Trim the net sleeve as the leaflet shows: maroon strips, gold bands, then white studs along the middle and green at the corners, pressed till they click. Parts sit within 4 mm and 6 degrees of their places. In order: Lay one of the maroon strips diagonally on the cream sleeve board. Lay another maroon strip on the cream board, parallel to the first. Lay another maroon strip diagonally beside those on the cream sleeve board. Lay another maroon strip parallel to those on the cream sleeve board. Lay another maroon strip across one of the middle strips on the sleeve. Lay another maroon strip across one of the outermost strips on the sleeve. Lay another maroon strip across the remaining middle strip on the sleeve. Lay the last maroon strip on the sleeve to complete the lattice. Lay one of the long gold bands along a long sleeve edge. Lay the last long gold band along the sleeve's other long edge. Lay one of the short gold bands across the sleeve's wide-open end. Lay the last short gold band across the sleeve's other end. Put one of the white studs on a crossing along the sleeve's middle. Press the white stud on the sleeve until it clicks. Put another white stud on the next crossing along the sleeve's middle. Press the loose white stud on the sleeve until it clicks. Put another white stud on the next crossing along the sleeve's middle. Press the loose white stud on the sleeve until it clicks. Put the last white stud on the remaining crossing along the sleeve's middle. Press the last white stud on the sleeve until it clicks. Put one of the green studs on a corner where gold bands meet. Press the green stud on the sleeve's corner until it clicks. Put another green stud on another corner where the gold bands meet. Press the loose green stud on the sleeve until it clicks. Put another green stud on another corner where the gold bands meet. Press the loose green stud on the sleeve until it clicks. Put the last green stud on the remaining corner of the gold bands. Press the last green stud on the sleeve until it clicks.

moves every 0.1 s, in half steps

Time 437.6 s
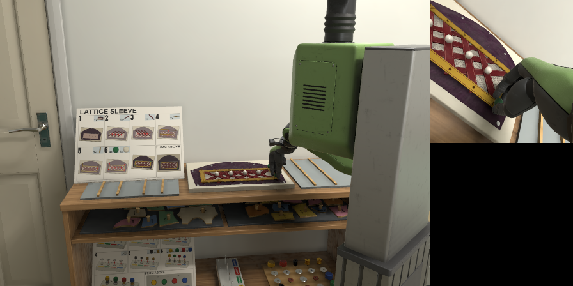C516 R555626586499600504478496597011t514532626i524557626m507559626r490541561e621602523

Rt500495500i500505500m500504500
R500500500t500498499i500505499m500504499r500499502
Rt501501499i500503500m500502499r500499504
hold
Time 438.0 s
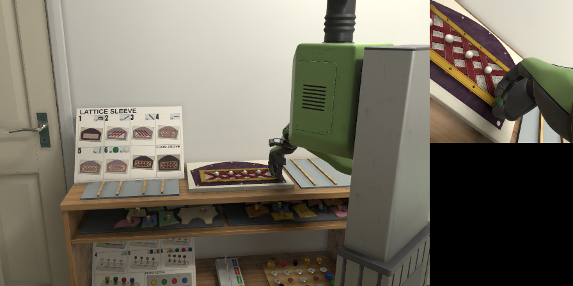C516 R555627586499600504478496597018t514529625i524562625m507563625r490540563e621602522

Rr500500503
R500498500t500501500i499499500m499499500
R501492499500502500500
R501486499
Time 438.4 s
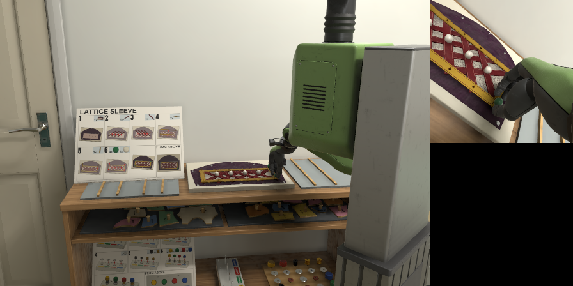C516 R555626586499600504479496598016t515531625i524562626m506562625r490540566e621602523

R500484497500502500500
R499486499500502500500
R500492500
hold
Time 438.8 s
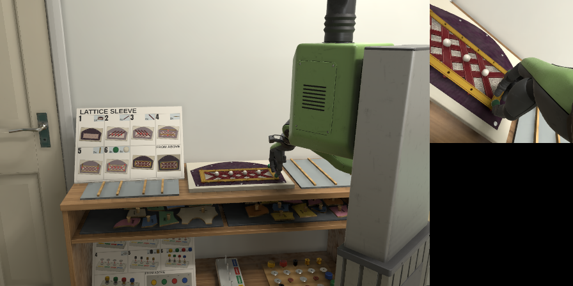C516 R555623586499600504480496598016t515531625i523562626m506562625r490540566e621602524

hold
Rt500505500i500495500m500496500
Rt500506500i500494500m500495500
Rt500506500i500494500m500495500
Rt500506500i500493500m500495500
